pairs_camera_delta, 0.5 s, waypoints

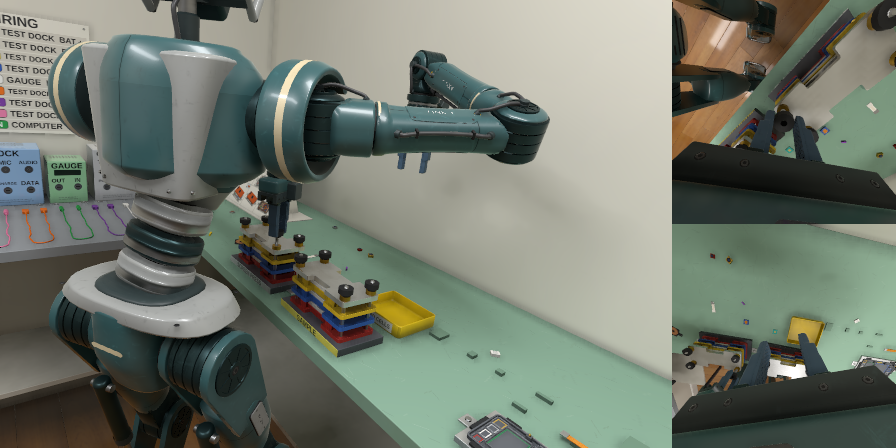R 170 -130 961, -11 95 30, 86 24 -44, 40. L -130 12 961, -11 95 29, 39 -23 89, 27. Base. Camera 1269, 11 -95 -29

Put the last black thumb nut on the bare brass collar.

R: position x=+0 y=+0 z=+0 | L: position x=-2 y=+17 z=+4 rotation rx=+0.0 ry=+0.0 rz=+0.0 grip=-27 | base forward=+0 left=+0 turn_left=+0.0
